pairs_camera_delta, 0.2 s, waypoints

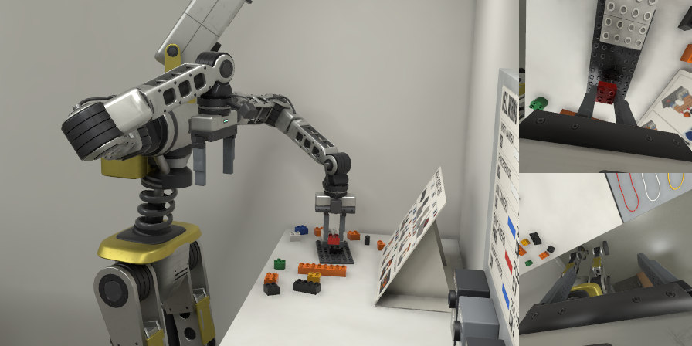R -89 1 1485, -1 98 21, -40 19 -89, 110. L 210 178 2114, -3 98 22, 100 3 -3, 31. Base. Camera 687, 1 -98 -21

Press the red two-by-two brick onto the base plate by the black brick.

R: position x=+0 y=+0 z=+0 | L: position x=+6 y=+23 z=+0 rotation rx=+0.1 ry=-1.1 rz=-0.9 grip=-11 | base forward=+0 left=+0 turn_left=+0.0
